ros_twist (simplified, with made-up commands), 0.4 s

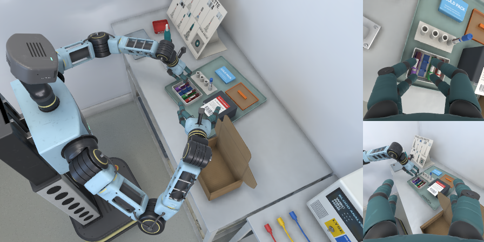R 477 -253 329, 55 74 -39, 78 -62 -6, 112, tips 19 -66 131, 19 66 131, -19 66 131, -19 -66 131. L 614 66 104, 37 -5 -93, 35 -92 19, 27, tips 19 21 131, 19 -22 131, -19 -21 131, -19 21 131. Base. Camera 139 -682 1174, 27 43 -86, 85 -53 0

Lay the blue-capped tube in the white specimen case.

right_twist: {linear: {x: 0.000, y: 0.000, z: 0.000}, angular: {x: 0.00, y: 0.00, z: 0.00}}
right_gripper: {position: 0.112}
right_thumb: {thumb_x: 0.000, thumb_y: 0.000, thumb_z: 0.000}
right_index: {index_x: 0.000, index_y: 0.000, index_z: 0.000}
right_middle: {middle_x: 0.000, middle_y: 0.000, middle_z: 0.000}
right_ring: {ring_x: 0.000, ring_y: 0.000, ring_z: 0.000}
left_twist: {linear: {x: 0.046, y: -0.029, z: 0.003}, angular: {x: -0.77, y: 0.27, z: 1.05}}
left_gripper: {position: 0.025}
left_thumb: {thumb_x: 0.000, thumb_y: 0.000, thumb_z: 0.000}
left_index: {index_x: 0.000, index_y: 0.003, index_z: 0.000}
left_middle: {middle_x: 0.000, middle_y: 0.000, middle_z: 0.000}
left_ring: {ring_x: 0.000, ring_y: 0.000, ring_z: 0.000}
cmd_vel: {linear: {x: 0.000, y: 0.000}, angular: {z: 0.000}}
